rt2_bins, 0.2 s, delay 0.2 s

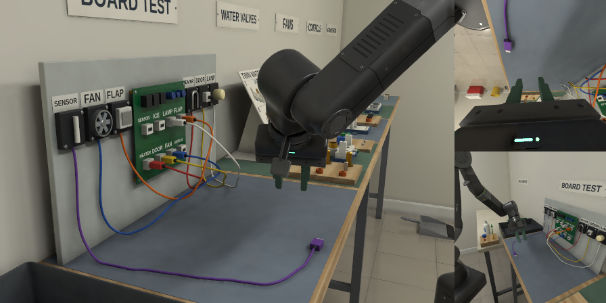R 381 -259 992, -28 -50 -82, 87 -50 1, 33. Camera 712 402 1230, -30 -92 -24, -95 30 1

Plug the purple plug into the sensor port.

0 121 139 111 129 127 112 179
